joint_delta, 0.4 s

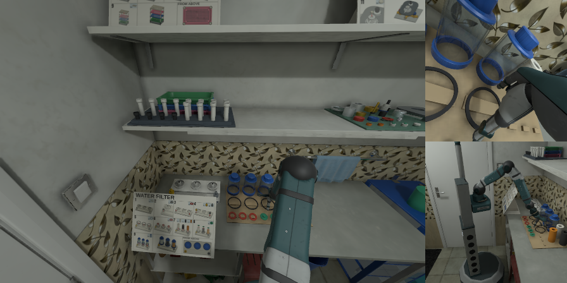R joints 41 47 107 -10 0, 506 -366 45, -1 1 -100, 76 -65 -1, 66, tips 15 -9 124, 15 101 125, 7 43 74. Torso joints 731. Base. Camera 28 148 847, 83 -23 -50, -27 -96 0

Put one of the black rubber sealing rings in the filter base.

R500528492479500501t500501500i500502499m500500500
